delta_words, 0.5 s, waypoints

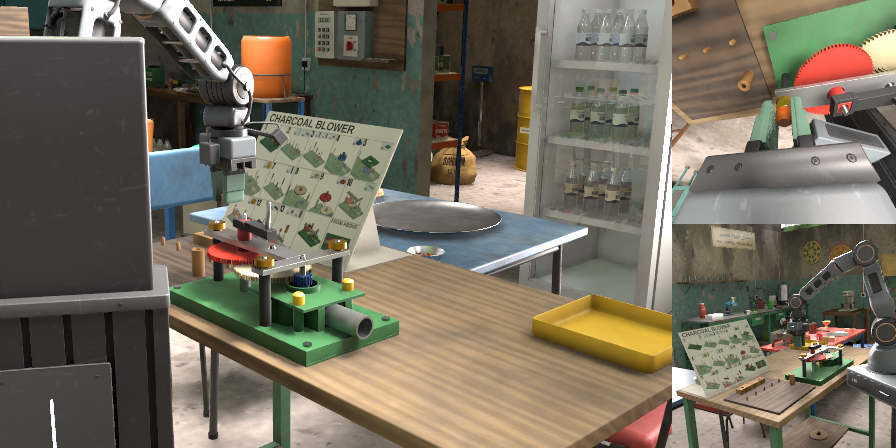R -183 299 1413, 0 100 0, 68 0 -74, 19. Base. Camera 474, 0 24 97, 100 -1 0

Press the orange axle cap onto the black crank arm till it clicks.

R right 33 up 12 near 70 tipnear 1 close 18 B500500500
